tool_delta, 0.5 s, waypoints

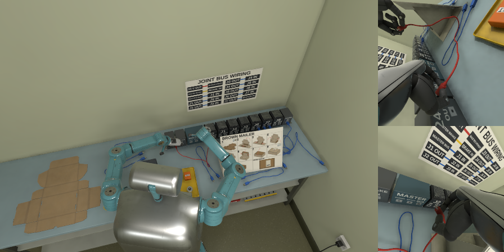R 43 1294 939, -5 100 2, 35 -1 94, 3, tips 18 34 106, 18 58 108, 6 45 63. L -165 1412 962, -7 95 32, -98 0 -21, 2, tips 18 -34 106, 18 -58 108, 6 -45 63. Base. Camera 1492, -4 78 63, 100 5 0

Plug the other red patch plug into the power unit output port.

R500500500500500500497t501506498i501495498m500500500 L507525539502510504498t500495498i501506496m500500500 B500500500
